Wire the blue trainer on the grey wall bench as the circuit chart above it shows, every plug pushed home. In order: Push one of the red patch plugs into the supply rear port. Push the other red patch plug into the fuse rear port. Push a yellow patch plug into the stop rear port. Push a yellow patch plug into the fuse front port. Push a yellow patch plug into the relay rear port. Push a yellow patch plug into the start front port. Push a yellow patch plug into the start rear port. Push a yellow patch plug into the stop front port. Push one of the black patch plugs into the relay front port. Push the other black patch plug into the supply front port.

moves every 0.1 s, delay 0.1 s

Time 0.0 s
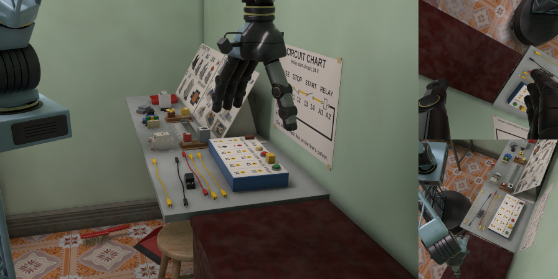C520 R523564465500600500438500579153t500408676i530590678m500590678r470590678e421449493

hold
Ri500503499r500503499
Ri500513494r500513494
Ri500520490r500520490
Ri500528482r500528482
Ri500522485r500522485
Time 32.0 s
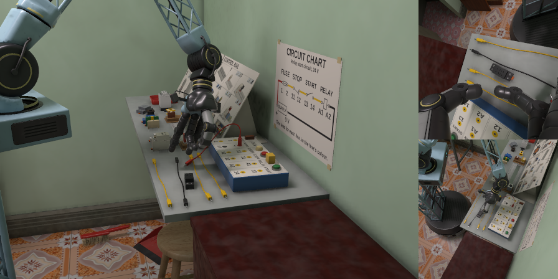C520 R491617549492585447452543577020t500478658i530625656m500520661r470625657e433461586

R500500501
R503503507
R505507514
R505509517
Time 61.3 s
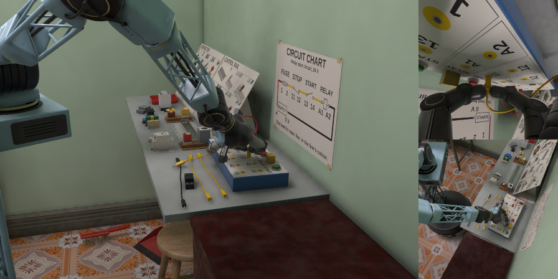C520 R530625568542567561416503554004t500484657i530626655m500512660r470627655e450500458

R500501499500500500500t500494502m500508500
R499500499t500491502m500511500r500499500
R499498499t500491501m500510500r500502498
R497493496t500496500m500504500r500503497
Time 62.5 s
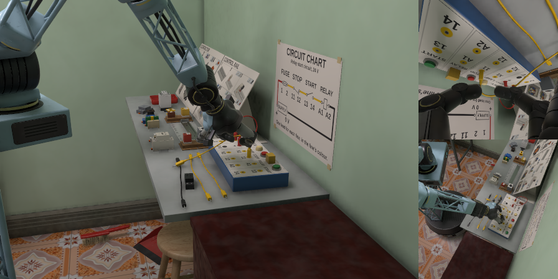C520 R519616563537578550422497562021t500477658i530625657m500521660r470616664e442474474

R482500507490507513500
R481500507490508514500r500506495
R480500507491509516500e498472562
R479501508491509517500e499480553
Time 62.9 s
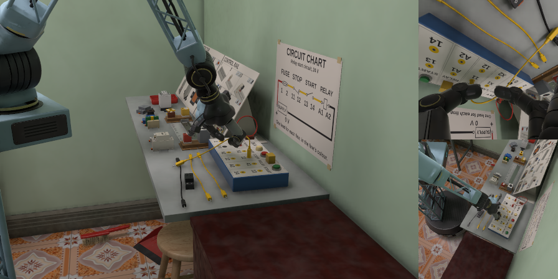C520 R511617566524590536431490571021t500477658i530625657m500521660r470617664e441460499

R478502508490510519500r500505496e501487547
R474502509490511522500r500505496
R471502510490512525500r500505496
R468502511491514528500r500505496
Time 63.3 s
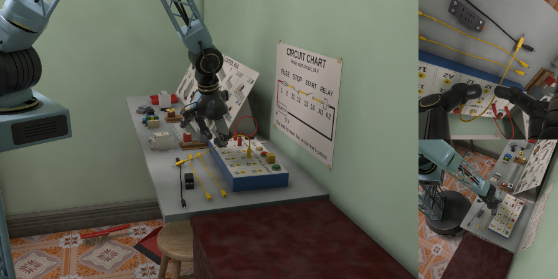C520 R499618569500598522448481583021t500477658i530625657m500521660r470622660e443456516

R467504511493514530500
R469507510496513528500
R472512509498511524500r500502498
R476521508500509520500
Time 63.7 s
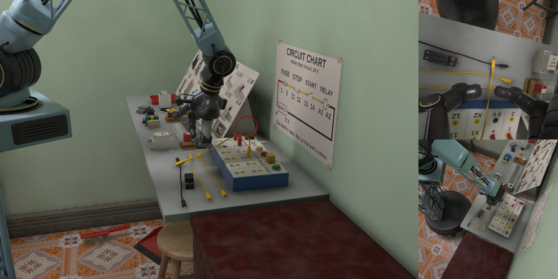C520 R485620573467592519474472592021t500477658i530625657m500521660r470623659e452463521

R481527507501507515500
R488527504500504509500
R493521502500502505500
R497513501
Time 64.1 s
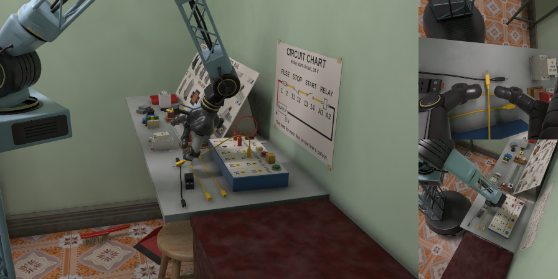C520 R479631575454586522486468594021t500477658i530625657m500521660r470623659e462474520

R500507499
R500503499
hold
hold
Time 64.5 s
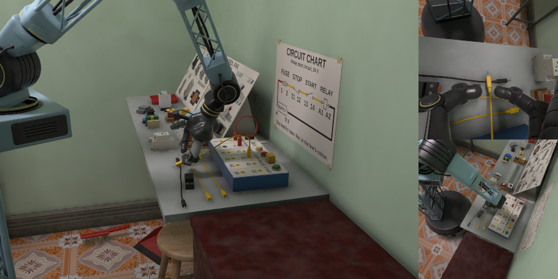C520 R479633575454586522486468594021t500477658i530625657m500521660r470623659e463476520

hold
R500501501499499500500
R500503502498497501500
R501504504497496502500
R501504505497495502500
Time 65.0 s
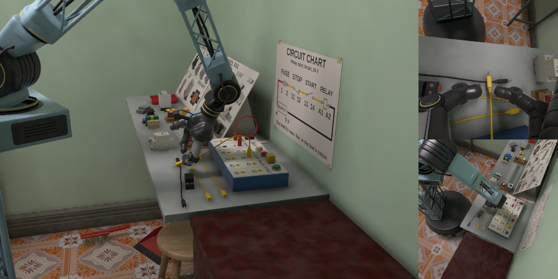C520 R479634575452586520484470594021t500477658i530625657m500521660r470623659e464477523

R500503504497495502500
R500503504497495502500
R500504504497496501500
R500504504498496501500
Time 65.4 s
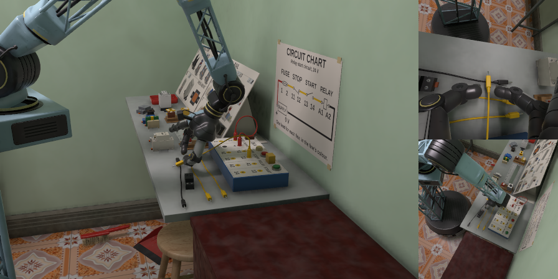C520 R479635577449585512478473594021t500477658i530625657m500521660r470623659e467479528

R500504502
R500504501
R499505501499500500500
R499505502
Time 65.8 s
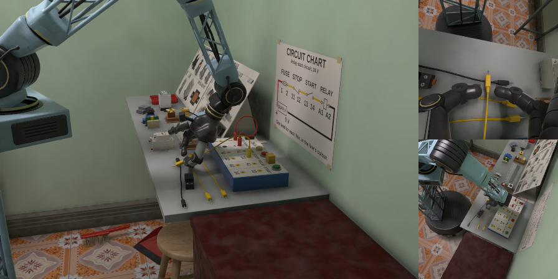C520 R479637578448585510476474593021t500477658i530625657m500521660r470623659e468481530

R500504502
R500503500
hold
hold
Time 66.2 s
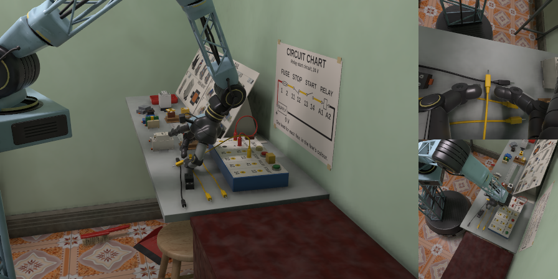C520 R479639578448585509476475594021t500477658i530625657m500521660r470623659e469482531

R500500500
hold
Rt500501500m500499500r500502498
Rt500505500m500496500
Rm500495500
Rt500505500m500495500
Rt500504500m500495500
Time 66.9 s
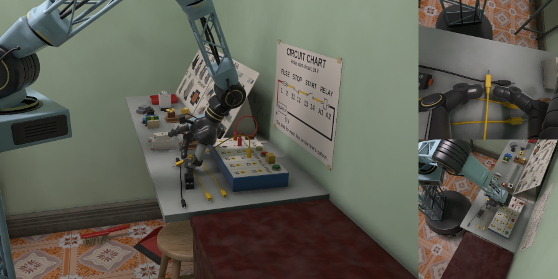C520 R479639578448585509476475594014t500480658i530625657m500517660r470622659e469482531

Rt500503500m500495500
Rt500503500m500495500
Rt500504500m500495500
Rt500504500m500495500
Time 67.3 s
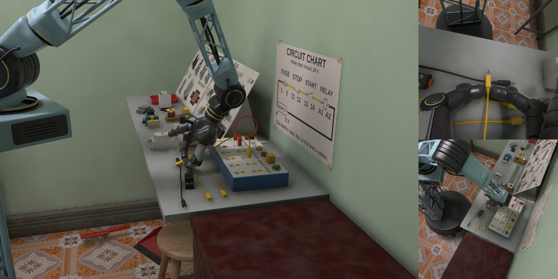C520 R479639578448585509476475594005t500484658i530625657m500512660r470622659e469482531

Rt500500499m500499500
Rt500504497i500497502m500492495r500501499
Rt500509493i500494505m500485489r500498502
Rt500514491i500493506m500478485r500494505
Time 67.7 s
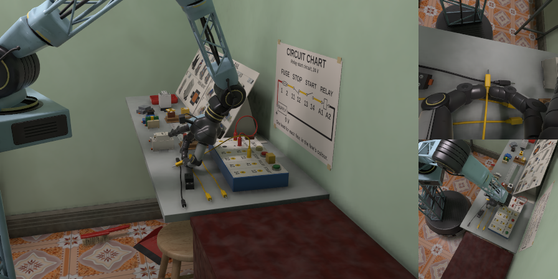C520 R479639578448585509476475594004t500484658i530623658m500511661r470622660e469482531

R500497500i500492506r500492507
R500494500t500515491i500492506m500477485r500491507
R500491500t500515490i500492506r500493505
R499489500i500492505r500495504
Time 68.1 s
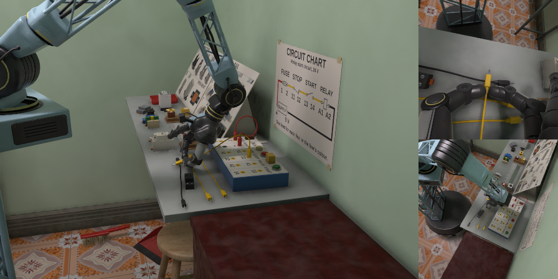C520 R479637578448585509476475594003t500484659i530614665m500510660r470613667e468480530

R500486500t500516490i500492505
R500483500i500492505m500477485
R500483500i500492505
R500485500i500492505
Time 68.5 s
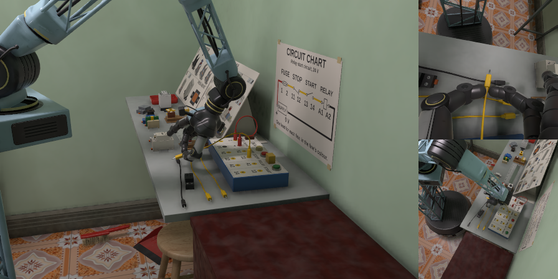C520 R479631578448585509475475594003t500484659i530605671m500510660r470607671e464476530

R500491500
R500497500
hold
hold
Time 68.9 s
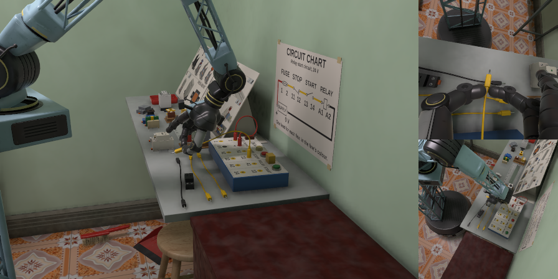C520 R479628578448585509476475594003t500484659i530598675m500510661r470606671e463474530

R503496504500497496500
R507493508501493491500
R511488515502487484500
R514485518503482479500
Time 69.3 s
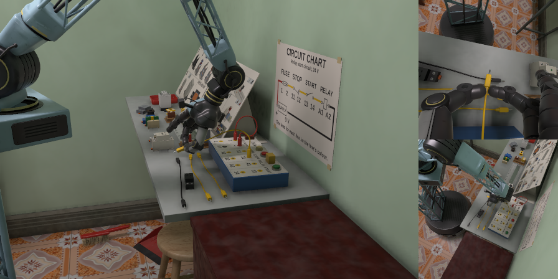C520 R481626580455589507467476591003t500484659i530598675m500510661r470606671e459469533

R515483519505480475500
R515483518507480474500
R514485515510479475500
R512488514512479476500
